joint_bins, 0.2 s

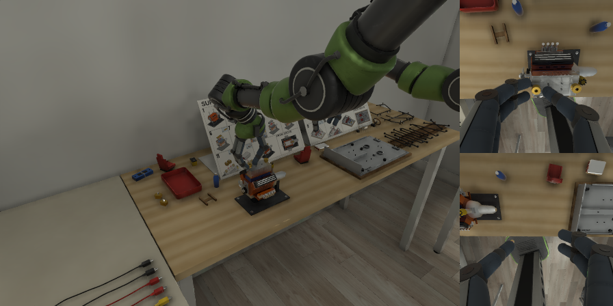R joints 18 -3 105 41 -102 94, 444 -267 1011, 0 0 -100, -24 -97 0, 65, tips 0 -42 145, 12 40 146, -12 40 146. L joints -20 30 49 39 -86 78, 565 -22 944, 0 2 -100, -45 -89 -2, 17, tips 0 18 146, 12 -16 146, -12 -16 147. Torso joints 837. Base. Camera 114 616 1421, 55 -67 -50, -78 -62 -3

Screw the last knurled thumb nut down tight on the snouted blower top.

128 128 128 128 128 128 132 128 128 128 128 128 128 128 128 128 125 109 156 117 174 200 34 128 128 128 128 128 128 128 128 128 128 128 128 128
